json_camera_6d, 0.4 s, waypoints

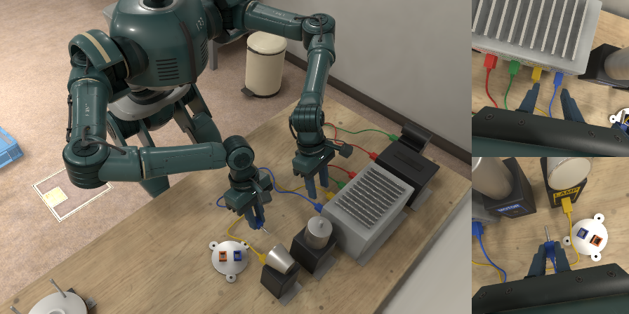R 51 157 926, 23 80 56, -72 52 -45, 17. L 213 81 974, 23 81 54, -69 53 -49, 42. Base. Camera 1653, 2 -66 -75
{"right": {"position": [0.051, 0.157, 0.926], "rotation": [0.655, 0.297, -0.695, -0.720, 0.525, -0.455], "gripper": 0.017}, "left": {"position": [0.213, 0.081, 0.974], "rotation": [0.682, 0.261, -0.684, -0.693, 0.529, -0.489], "gripper": 0.042}, "base": [0.000, 0.000, 0.000]}

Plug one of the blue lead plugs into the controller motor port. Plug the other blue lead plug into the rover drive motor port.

{"right": {"position": [0.081, 0.145, 0.943], "rotation": [0.655, 0.297, -0.695, -0.720, 0.524, -0.455], "gripper": 0.000}, "left": {"position": [0.230, -0.011, 1.032], "rotation": [0.801, 0.140, -0.582, -0.526, 0.628, -0.573], "gripper": 0.042}, "base": [0.000, 0.000, 0.000]}
